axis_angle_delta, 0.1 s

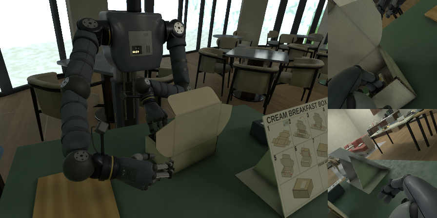R 652 -205 916, -35 86 -36, 93 38 0, 48, tips 15 15 124, 24 78 125, 6 78 125, -10 40 66, -21 39 59. L 433 -96 842, 17 0 -98, -98 -2 -17, 15, tips 15 -34 124, 24 -66 125, 6 -64 125, -10 -40 66, -21 -39 60. Base. Camera 1042 -454 1311, -75 49 -44, 53 85 3

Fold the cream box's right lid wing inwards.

right position: 0.0 0.0 0.0; gripper: 4.8; thumb: 0.0 0.0 0.0; index: 0.0 0.0 0.0; middle: 0.0 0.0 0.0; ring: 0.0 0.0 0.0; little: 0.0 0.0 0.0
left position: 0.0 0.0 0.0; gripper: 1.3; thumb: 0.0 -0.3 0.0; index: 0.0 0.0 0.0; middle: 0.0 0.0 0.0; ring: 0.0 0.0 0.0; little: 0.0 0.0 -0.1
